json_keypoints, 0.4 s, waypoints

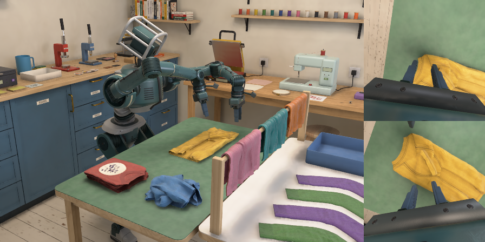R 439 26 915, 24 7 -97, 64 -76 11, 36. L 569 152 874, 8 0 -100, 10 -99 1, 36. Base. Camera 1354 -1626 1534, -51 79 -33, 84 54 0
{"right": {"points": [409.3, 18.1, 1031.3, 420.8, 47.9, 912.2, 456.6, 5.0, 918.2]}, "left": {"points": [559.9, 152.3, 994.0, 572.4, 123.9, 874.7, 566.5, 179.9, 874.0]}, "base": [0.0, 0.0, 0.000]}

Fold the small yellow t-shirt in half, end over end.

{"right": {"points": [384.5, 85.1, 1005.9, 422.4, 118.6, 893.5, 436.5, 64.3, 896.1]}, "left": {"points": [560.8, 144.6, 976.8, 569.7, 116.6, 857.1, 566.7, 172.8, 856.9]}, "base": [0.0, 0.3, 0.000]}
